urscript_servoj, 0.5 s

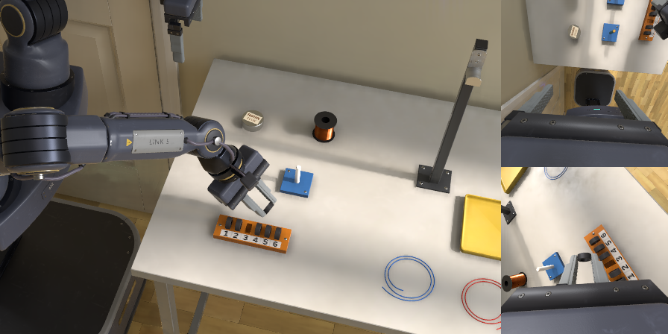R joints -2 50 23 88 -76 37 -80, 625 -56 73, 53 8 -85, -43 -84 -34, 24. L joints -19 14 4 89 -19 85 26, 420 150 282, 0 0 -100, 0 -100 0, 110. Torso joints 463. Camera 781 -871 1268, -14 59 -79, 97 24 1
servoj([-0.0346, 0.8738, 0.3970, 1.5441, -1.3196, 0.6519, -1.3988]) # right
rq_move(200) # right
servoj([-0.3370, 0.2498, 0.0705, 1.5532, -0.3392, 1.4885, 0.4595]) # left
rq_move(0) # left
set_torso([0.463])

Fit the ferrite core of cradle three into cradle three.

servoj([-0.1191, 0.8179, 0.2607, 1.7359, -1.6974, 0.5889, -1.2877]) # right
rq_move(255) # right
